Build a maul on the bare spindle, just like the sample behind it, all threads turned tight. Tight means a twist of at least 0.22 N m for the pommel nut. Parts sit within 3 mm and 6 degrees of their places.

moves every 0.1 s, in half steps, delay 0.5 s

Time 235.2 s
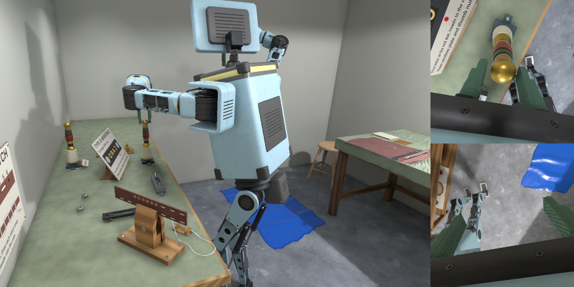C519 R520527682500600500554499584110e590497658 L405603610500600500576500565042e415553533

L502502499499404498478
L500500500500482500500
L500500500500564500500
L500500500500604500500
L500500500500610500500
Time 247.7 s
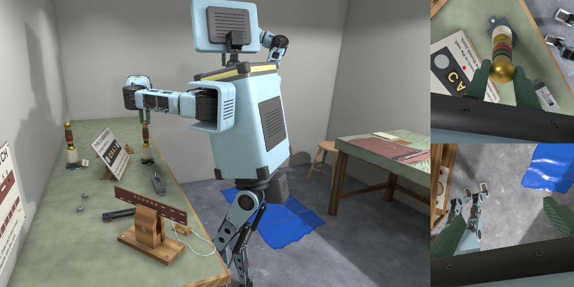C519 R520527682500600500554499584110e590497658 L405603610500600499577500436033e416553533

L500500500501610502500
L500500500501612502500
L500500500499612503500
L500500500499612503500
L500500500498606501500
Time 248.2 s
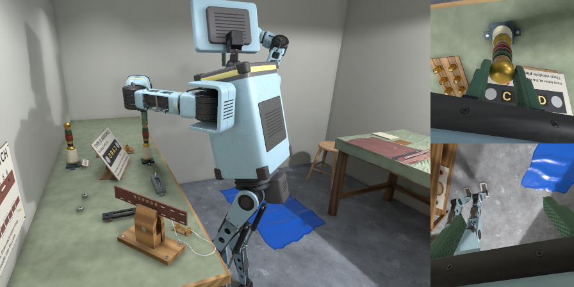C519 R520527682500600500554499584110e590497658 L405603610500600500485500401033e415553533

L498500501498566501500
L500500500500524500500
hold
hold
L500500500500454500510
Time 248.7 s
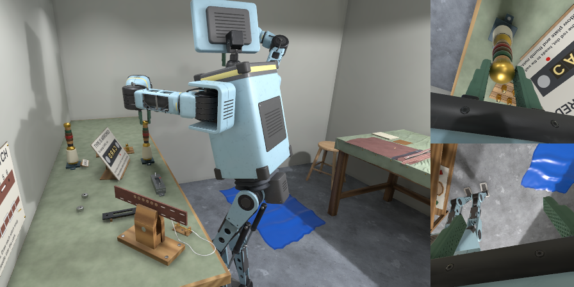C519 R520527682500600500554499584110e590497658 L405603610500600500408500462033e415553533

L500500500500408500509
L500500500500392500500
L500500500500390500500
L500500500500388500500
L500500500500390500500
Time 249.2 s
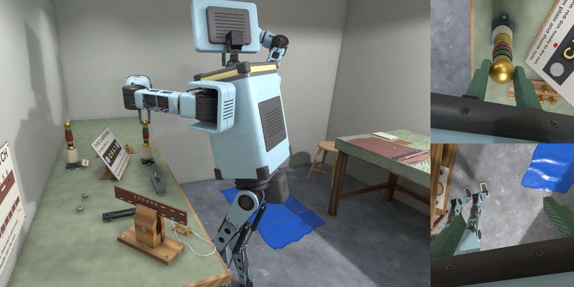C519 R520527682500600500554499584110e590497658 L405603610500600500409500459037e415553533

L500500500502390499500
L500500500502388499500e499494498
L500500500501388497500
L500500500499390498500
L500502500500390500500
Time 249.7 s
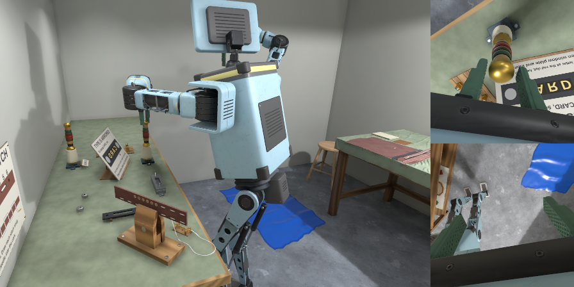C519 R520527682500600500554499584110e590497658 L405603610499600499487499401042e416553533

L500500500500390500500
L500500500502390499500
L500500500500390500500
L500500500500388500500
L500500500500390500500
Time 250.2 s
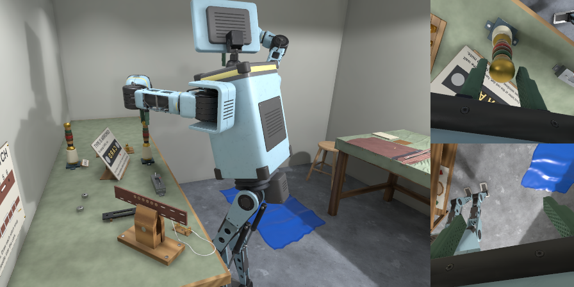C519 R520527682500600500554499584110e590497658 L405604610500600500579500439042e416553533

L500500500502390499500
L500500500502390499500
L500500500500390500500
L500500500499390498500
L500500500500390500500
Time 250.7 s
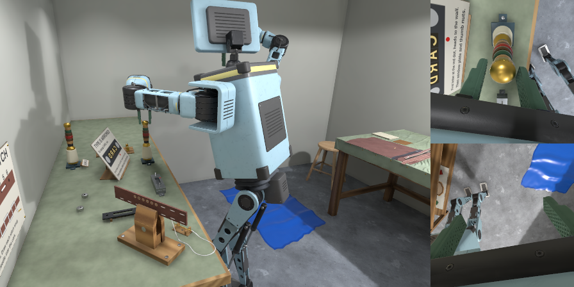C519 R520527682500600500554499584110e590497658 L405604610500600500593501536042e416553533

L500500500500390500500
L500500500502390499500
L500500500502390499500
L500500500500390500500
L500500500499390498500
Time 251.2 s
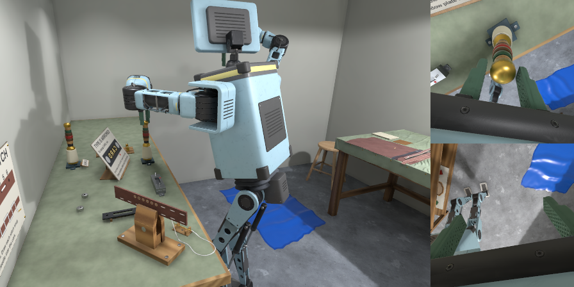C519 R520527682500600500554499584110e590497658 L405604610500600500516500599042e416553533

L500500500501388497500
L500500500500398500500
L500500500500436500500
hold
hold
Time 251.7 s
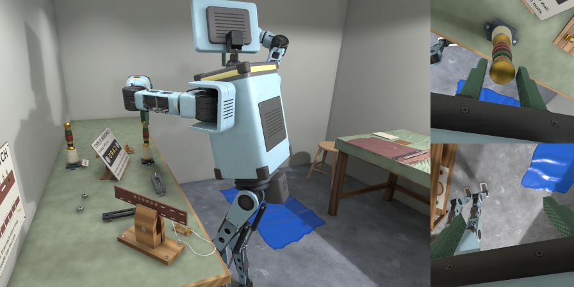C519 R520527682500600500554499584110e590497658 L405603610500600500424500564042e416554533

L500500500500500500478
hold
hold
hold
hold
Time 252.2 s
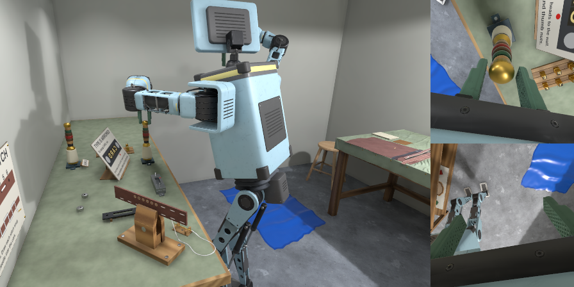C519 R520527682500600500554499584110e590497658 L405603610500600500402500520042e416554533

hold
L500500500500546500500
L500500500500592500500
L500500500500610500500
L500500500498612501500
L500500500498612501500
L500500500498612501500
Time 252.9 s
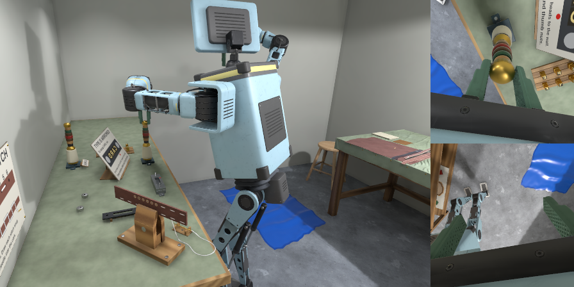C519 R520527682500600500554499584110e590497658 L405603610500600500403500524033e415554533

L500500500499610503500
L499500498499610503500
L499500498500612500500
L499500498498612501500
L500500500498612501500
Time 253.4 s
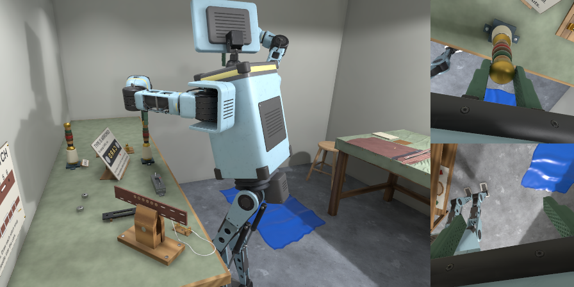C519 R520527682500600500554499584110e590497658 L405603610500600500471500596033e416554533

L500500500499612503500
L499500498499612503500
L499500498499612503500
L499500498499612503500
L499500498499612503500
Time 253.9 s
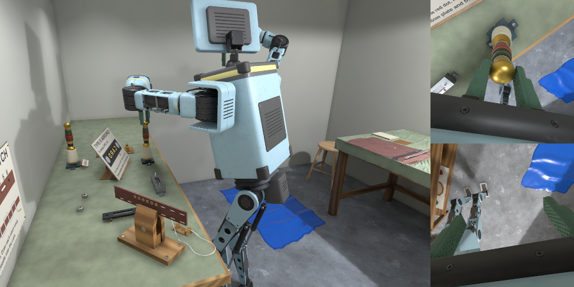C519 R520527682500600500554499584110e590497658 L405604610500600500567500574033e415554533

L498500501499612503500
L498500501499610503500
L498500501501612502500
L500500500501612502500
L500500500501612502500
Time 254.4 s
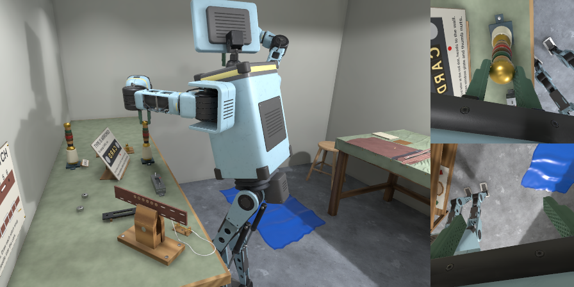C519 R520527682500600500554499584110e590497658 L406604610500600500598500479033e415553533

L500500500501612502500
L498500501500612500500
L498500501501612502500
L500500500501610502500
L500500500499606503500
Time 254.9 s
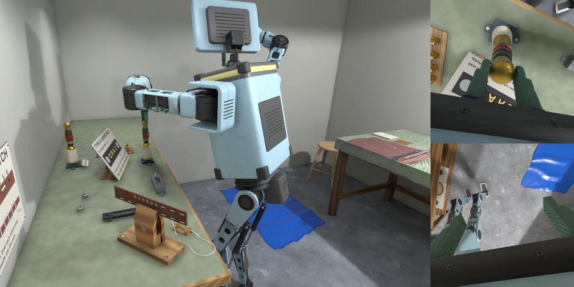C519 R520527682500600500554499584110e590497658 L405604610500600500531500405033e415553533

L500500500498588501500
L500500500498568501500
L500500500500554500500
L500500500500544500500
L500500500500526500500
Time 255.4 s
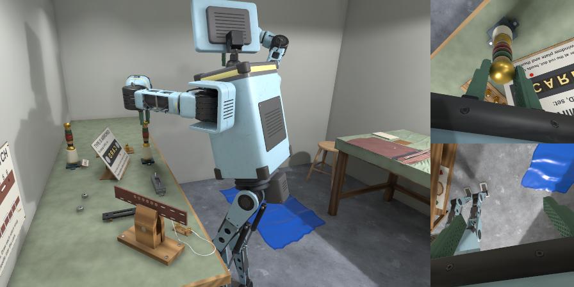C519 R520527682500600500554499584110e590497658 L405604610500600500434500425033e415553533

hold
hold
L500500500500462500510
L500500500500424500509
L500500500500408500500
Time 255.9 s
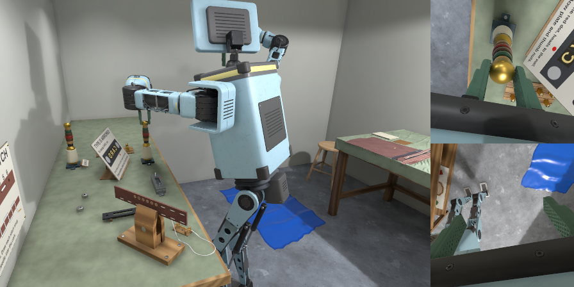C519 R520527682500600500554499584110e590497658 L405604610500600500404500471033e415553533

L500500500500406500500
L500500500500408500500
L500500500500406500500
L500500500501406497500
L500500500501406497500e499494498
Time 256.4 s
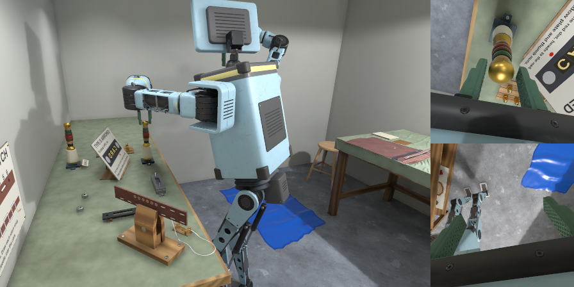C519 R520527682500600500554499584110e590497658 L405604610500600500420500440042e415553533

L500500500500406500500
L500500500500414500500
L500502500500446500500
hold
hold
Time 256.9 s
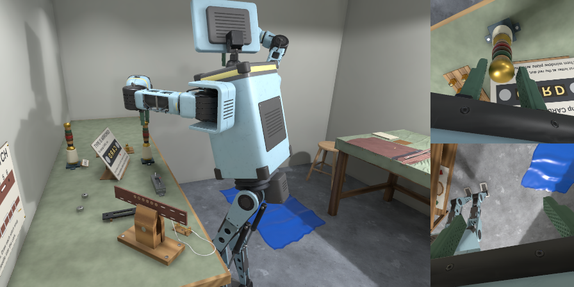C519 R520527682500600500554499584110e590497658 L405604610500600500495500400042e415553533

L500500500500500500478
hold
hold
hold
hold
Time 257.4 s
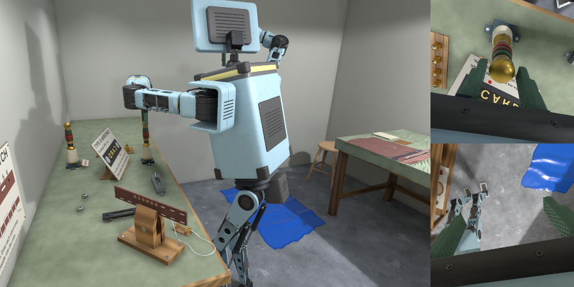C519 R520527682500600500554499584110e590497658 L405604610500600500544500410042e416553533

hold
L500500500500524500500
L500500500500546500500
L500500500500556500500
L500500500500556500500
L500500500500556500500
L500500500500554500500
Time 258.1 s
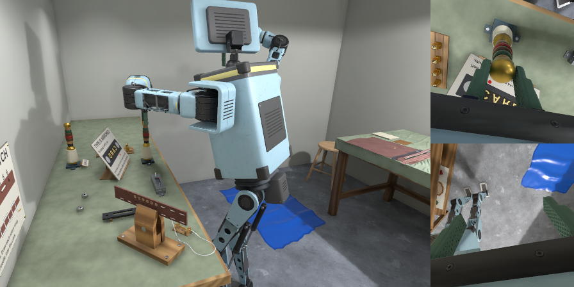C519 R520527682500600500554499584110e590497658 L405604610500600500542500409033e416553533

L500500500500542500500
L500500500500528500500
L500500500500522500500
L500500500500496500500
hold
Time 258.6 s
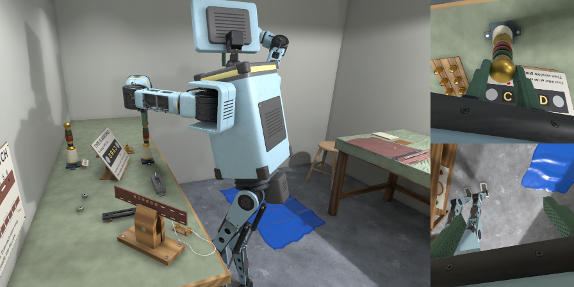C519 R520527682500600500554499584110e590497658 L405604610500600500493500400033e415553533

hold
hold
hold
L500500500500498500517
L500498500
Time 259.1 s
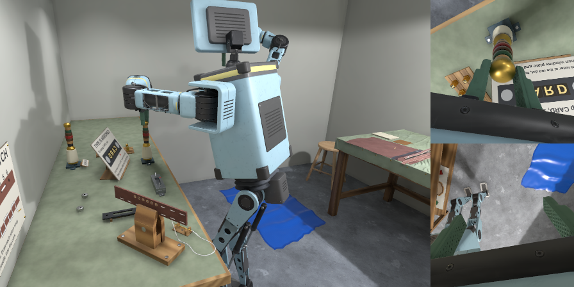C519 R520527682500600500554499584110e590497658 L405604610500600500479500402033e416553533

L500486500502500499500
L500472500
L502458499
L505450496
L516446492
L530450482
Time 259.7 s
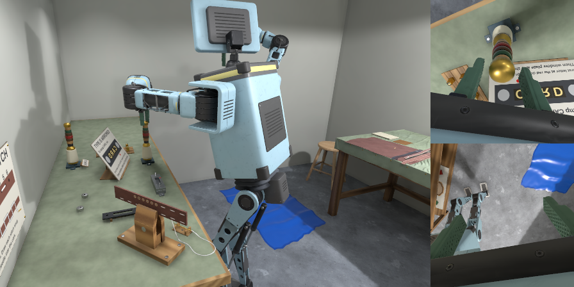C519 R520527682500600500554499584110e590497658 L405603610500600500480500402050e415552533

L545458472
L556466463
L564476460
L566484459
L552492469
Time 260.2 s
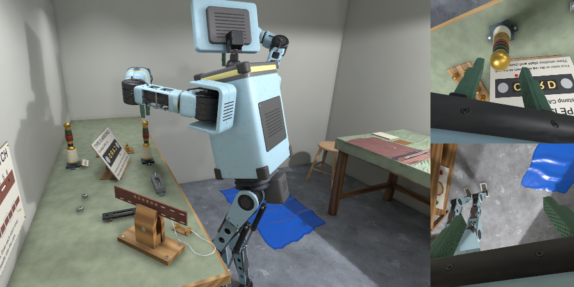C519 R520527682500600500554500584110e590497658 L409590608500600501480501402050e415546531

L535496480
L517500489
hold
L500500500
hold
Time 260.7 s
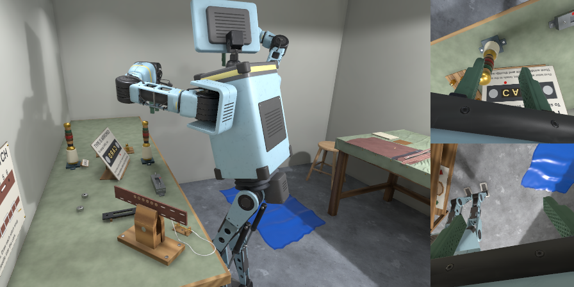C519 R520527682500600500554500584110e590497658 L424584598499600501480501402050e412543522

hold
hold
hold
hold
hold
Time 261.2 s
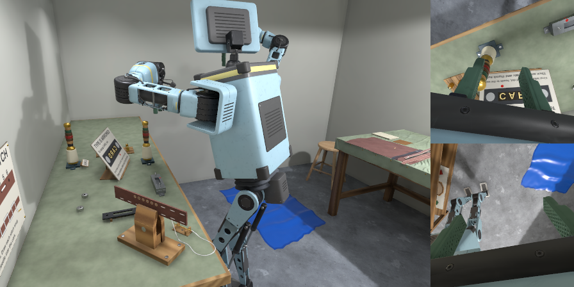C519 R520527682500600500554499584110e590497658 L426584596500600501480500402050e412543521

hold
hold
hold
hold
hold
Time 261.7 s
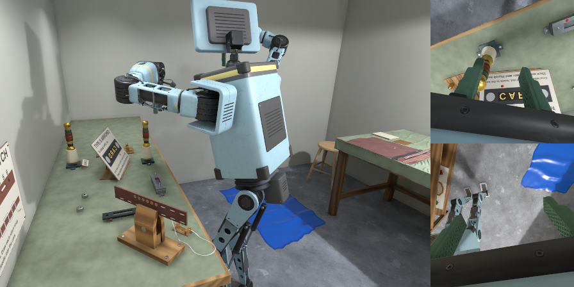C519 R520527682500600500554499584110e590497658 L426584596500600500480500402050e412543521

done
